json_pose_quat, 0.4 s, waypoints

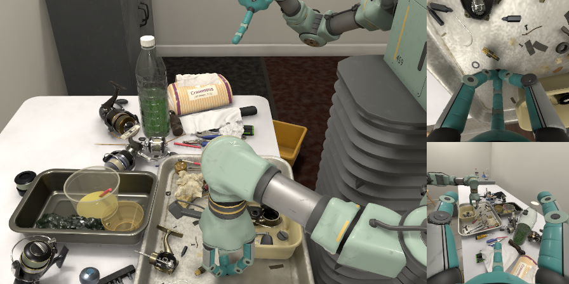R 464 -179 309, 43 90 -7, 81 -42 -41, 142, tips 0 -82 147, 71 41 147, -71 41 147. L 506 354 19, 0 0 -100, 21 -98 0, 1, tips 0 10 146, 7 -4 146, -7 -4 146. Camera 525 812 625, 0 -81 -59, -100 0 0
{"right": {"position": [0.464, -0.179, 0.309], "rotation": [0.477, -0.687, -0.252, -0.487], "gripper": 0.142, "thumb": [0.000, -0.082, 0.147], "index": [0.071, 0.041, 0.147], "middle": [-0.071, 0.041, 0.147]}, "left": {"position": [0.506, 0.354, 0.019], "rotation": [0.001, -0.995, -0.104, -0.001], "gripper": 0.001, "thumb": [0.000, 0.010, 0.146], "index": [0.007, -0.004, 0.146], "middle": [-0.007, -0.004, 0.146]}}

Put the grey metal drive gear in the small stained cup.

{"left": {"position": [0.507, 0.353, 0.065], "rotation": [0.001, -0.995, -0.103, -0.005], "gripper": 0.000, "thumb": [0.000, 0.002, 0.142], "index": [-0.002, 0.002, 0.141], "middle": [0.001, 0.002, 0.140]}}
